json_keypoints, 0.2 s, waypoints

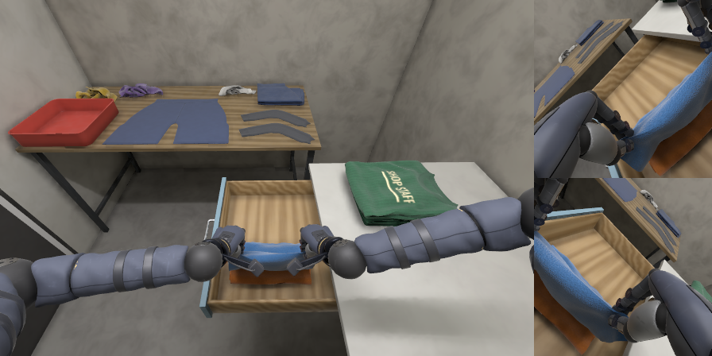R 454 -115 875, 8 2 -100, 96 25 9, 0, tips 21 36 125, 22 52 126, 8 50 127, -13 47 122, -27 49 109. L 451 81 875, 9 -2 -100, -97 23 -9, 2, tips 14 -35 125, 21 -51 126, 5 -53 127, -13 -48 121, -28 -48 109. Base. Head 0 45. Camera 132 -1 1495, 71 0 -71, 0 -100 0
{"right": {"points": [443.7, -116.8, 994.7, 443.9, -117.1, 874.2, 463.5, -112.0, 876.0], "thumb": [20.6, 35.7, 124.8], "index": [22.4, 52.2, 126.3], "middle": [8.3, 50.0, 127.1], "ring": [-12.6, 47.1, 121.8], "little": [-27.2, 48.9, 109.3]}, "left": {"points": [440.8, 83.5, 994.5, 440.9, 83.3, 874.0, 461.9, 78.3, 876.0], "thumb": [13.7, -35.2, 124.7], "index": [21.4, -51.1, 125.9], "middle": [4.7, -52.5, 127.2], "ring": [-12.9, -47.5, 121.4], "little": [-28.0, -48.4, 109.0]}, "base": [0.0, 0.0, 0.000], "head": [-0.001, 0.785]}

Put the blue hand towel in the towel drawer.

{"right": {"points": [421.6, -118.8, 978.9, 428.0, -116.9, 858.7, 447.2, -112.1, 861.4], "thumb": [18.9, 68.2, 109.4], "index": [19.2, 31.8, 117.3], "middle": [4.8, 39.0, 120.6], "ring": [-12.6, 47.4, 121.8], "little": [-27.1, 49.6, 109.3]}, "left": {"points": [418.7, 85.1, 978.7, 425.7, 83.2, 858.5, 445.0, 78.5, 861.4], "thumb": [19.2, -69.1, 108.9], "index": [18.8, -30.9, 116.6], "middle": [4.7, -40.8, 120.9], "ring": [-12.8, -47.2, 121.2], "little": [-27.8, -49.0, 108.9]}, "base": [0.2, 0.0, 0.001], "head": [-0.005, 0.787]}
